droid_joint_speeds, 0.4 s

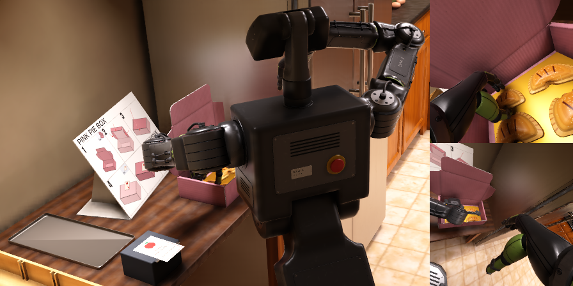R joints 111 44 -75 131 84 -101 84, 375 -128 359, 0 0 -100, 100 0 0, 96, tips 15 -12 123, 21 106 124, 4 106 125, -13 107 122, -28 104 102. L joints 67 15 -93 81 26 -96 113, 557 102 25, 12 11 -99, -73 -66 -16, 50, tips 17 -14 125, 24 -78 125, 6 -80 125, -10 -40 66, -22 -39 59. Torso joints 435. Base. Camera -1204 525 992, 88 -23 -41, -29 -95 -9

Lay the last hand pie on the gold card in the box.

[0.00, 0.00, 0.00, 0.01, 0.01, 0.00, 0.01, 0.00, 0.000, 0.000, 0.000, 0.000, 0.000, 0.000, 0.000, 0.000, 0.000, 0.000, 0.000, 0.000, 0.000, 0.000, 0.000, 0.16, 0.05, 0.11, 0.24, 0.12, -0.24, -0.06, 0.44, -0.005, -0.022, 0.001, 0.000, 0.000, 0.000, 0.000, 0.003, 0.000, 0.000, 0.000, 0.000, 0.000, 0.000, 0.000, 0.001, 0.000, 0.000, 0.000]
